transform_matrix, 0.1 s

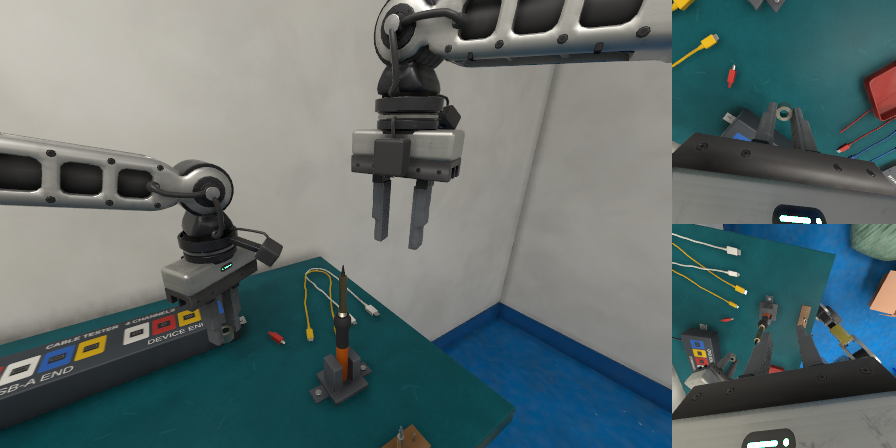R 452 -76 257, 0 0 -100, -57 -82 0, 34. L 463 162 104, 0 0 -100, -89 45 0, 21. Base. Camera 133 0 386, 94 0 -34, 0 -100 0
right matrix: 0.820 -0.573 -0.004 0.452 -0.573 -0.820 -0.001 -0.076 -0.002 0.003 -1.000 0.257; gripper: 0.034
left matrix: -0.454 -0.891 -0.003 0.463 -0.891 0.454 -0.004 0.162 0.005 0.001 -1.000 0.104; gripper: 0.021
base: 0.000 0.000 0.000

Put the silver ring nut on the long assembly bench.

right matrix: 0.820 -0.572 0.000 0.460 -0.572 -0.820 0.003 -0.029 -0.002 -0.002 -1.000 0.247
left matrix: -0.530 -0.848 -0.003 0.463 -0.848 0.530 -0.003 0.183 0.005 0.001 -1.000 0.060; gripper: 0.000
